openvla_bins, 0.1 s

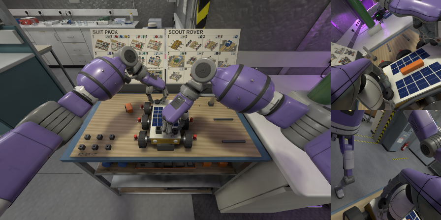R 35 74 441, 1 71 70, -84 38 -37, 22, tips 15 27 124, 23 64 126, 7 63 125, -10 40 66. L -38 -44 562, -1 71 70, -99 9 -11, 29, tips 15 -24 125, 24 -68 125, 6 -68 126, -10 -42 57. Base. Head 0 45. Camera 1323, 0 -71 -70

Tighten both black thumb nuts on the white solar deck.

128 128 128 128 154 153 11 128 131 126 128 126 127 127 127 127 128 128 126 128 127 128 128 107 106 84 128 128 128 127 127 128 128 128 128 128 128 129 128 128 128 128 128
